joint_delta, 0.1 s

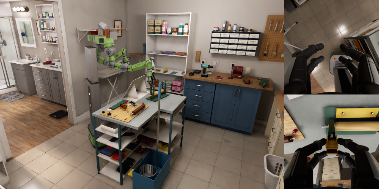R joints 41 4 65 41 34 -120 -24, 469 -574 212, 10 -23 -97, 93 37 0, 23, tips 19 -18 146, 18 20 146, -18 20 146, -18 -19 146. L joints 1 -33 87 70 126 140 -144, 484 201 266, 26 0 -97, 0 -100 0, 38, tips 18 27 147, 18 -27 147, -18 -28 147, -18 27 147. Torso joints 814. Base. Camera -668 -2449 896, 44 83 -35, 88 -47 1

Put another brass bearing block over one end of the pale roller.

R500496497503496506497486t500519492i500472487m500471487r500529487 L500499500501500500500499t500500500i500501500m500500500r500500500 B500500500
